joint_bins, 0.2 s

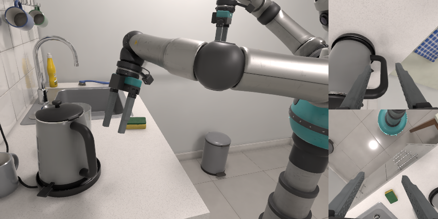R joints 126 31 -93 94 -57 104 -114, 360 -83 364, 0 0 -100, 0 100 0, 80. L joints 97 39 -96 67 73 -100 106, 521 331 186, 3 40 -92, -99 16 3, 52. Torso joints 327. Camera 182 724 453, 40 -83 -39, -89 -46 6

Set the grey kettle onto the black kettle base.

128 129 128 129 128 128 128 255 129 127 129 131 128 125 131 166 128
